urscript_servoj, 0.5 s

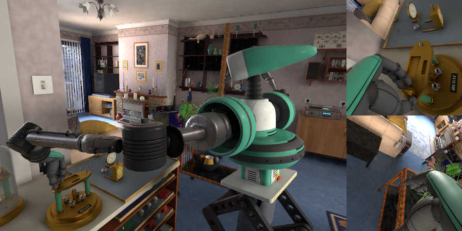R joints 108 80 -43 100 -92 113 -162, 380 -426 1282, 0 -1 -100, 100 -1 0, 96, tips 15 -12 123, 21 106 124, 4 106 125, -13 107 122, -28 104 102. L joints 71 97 -71 70 130 -69 -69, 396 620 959, 0 0 -100, -83 55 0, 22, tips 18 -27 124, 23 -63 125, 5 -65 125, -9 -40 60, -21 -39 55. Torso joints 248. Base. Camera -278 738 1332, 71 -67 -22, -68 -73 4
servoj([1.8835, 1.3913, -0.7468, 1.7449, -1.6018, 1.9644, -2.8260]) # right
rq_move(0) # right
set_thumb([0.015, -0.012, 0.123]) # right
set_index([0.021, 0.106, 0.124]) # right
set_middle([0.004, 0.106, 0.125]) # right
set_ring([-0.013, 0.107, 0.122]) # right
set_little([-0.028, 0.104, 0.102]) # right
servoj([1.2363, 1.6986, -1.2306, 1.2150, 2.2651, -1.2032, -1.2006]) # left
rq_move(196) # left
set_thumb([0.018, -0.027, 0.124]) # left
set_index([0.023, -0.063, 0.125]) # left
set_middle([0.005, -0.065, 0.125]) # left
set_ring([-0.009, -0.040, 0.060]) # left
set_little([-0.021, -0.039, 0.055]) # left
set_torso([0.248])
set_base([0.000, 0.000, 0.0000])

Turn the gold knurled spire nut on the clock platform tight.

servoj([1.8835, 1.3888, -0.7477, 1.7438, -1.6035, 1.9646, -2.8256]) # right
servoj([0.9924, 1.9439, -1.1334, 1.6594, 1.8156, -0.6861, -0.0392]) # left
rq_move(193) # left
set_thumb([0.016, -0.028, 0.124]) # left
set_index([0.023, -0.065, 0.125]) # left
set_middle([0.005, -0.066, 0.125]) # left
set_ring([-0.009, -0.040, 0.063]) # left
set_little([-0.021, -0.039, 0.058]) # left
